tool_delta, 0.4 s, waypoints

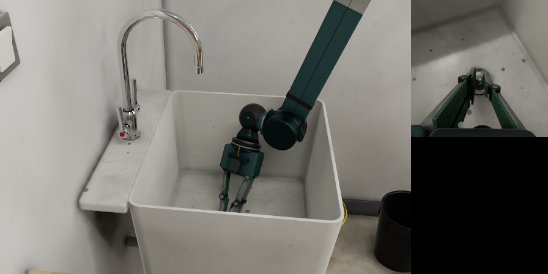R 66 975 1040, -24 88 -41, -86 0 50, 20. Camera 1018, 0 55 83, 100 0 0

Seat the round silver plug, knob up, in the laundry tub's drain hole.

R499500503500500500513
